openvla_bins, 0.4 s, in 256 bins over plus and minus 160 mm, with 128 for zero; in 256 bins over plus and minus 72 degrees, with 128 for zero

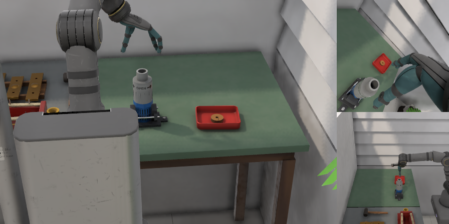R -77 -178 1578, 1 84 54, 100 -3 4, 81, tips 13 -10 103, 20 86 105, 6 90 106. Base. Camera 935, -1 -85 -53

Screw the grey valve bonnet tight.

128 128 128 128 127 128 255 128 128 128 128 128 128 128 128 128 128 128 128
